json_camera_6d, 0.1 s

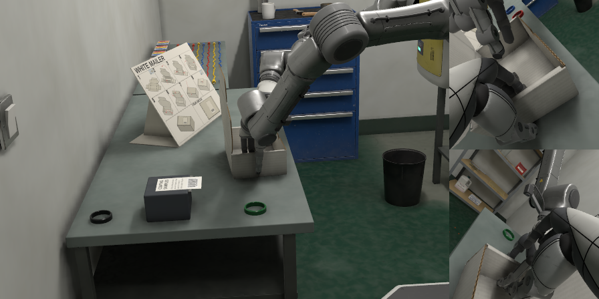R 126 -62 1767, -14 99 -2, -10 -4 -99, 39, tips 12 13 134, 16 89 135, 7 47 81, -11 43 72. L 94 45 1746, 6 93 36, 10 35 -93, 35, tips 14 -25 135, 25 -77 136, 6 -77 135, -12 -77 131. Base. Camera 1580, -6 -93 -35
{"right": {"position": [0.126, -0.062, 1.767], "rotation": [0.986, 0.134, -0.104, -0.099, -0.037, -0.994], "gripper": 0.039, "thumb": [0.012, 0.013, 0.134], "index": [0.016, 0.089, 0.135], "middle": [0.007, 0.047, 0.081], "ring": [-0.011, 0.043, 0.072]}, "left": {"position": [0.094, 0.045, 1.746], "rotation": [0.993, -0.092, 0.068, 0.096, 0.350, -0.932], "gripper": 0.035, "thumb": [0.014, -0.025, 0.135], "index": [0.025, -0.077, 0.136], "middle": [0.006, -0.077, 0.135], "ring": [-0.012, -0.077, 0.131]}, "base": [0.000, 0.000, 0.000]}

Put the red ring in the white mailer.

{"right": {"position": [0.117, -0.081, 1.816], "rotation": [0.985, 0.099, -0.138, -0.140, 0.013, -0.990], "gripper": 0.039, "thumb": [0.012, 0.013, 0.134], "index": [0.016, 0.089, 0.135], "middle": [0.007, 0.047, 0.080], "ring": [-0.011, 0.044, 0.071]}, "left": {"position": [0.094, 0.045, 1.747], "rotation": [0.993, -0.091, 0.069, 0.096, 0.349, -0.932], "gripper": 0.035, "thumb": [0.014, -0.025, 0.135], "index": [0.025, -0.076, 0.136], "middle": [0.007, -0.077, 0.135], "ring": [-0.012, -0.078, 0.131]}, "base": [0.000, 0.000, 0.000]}
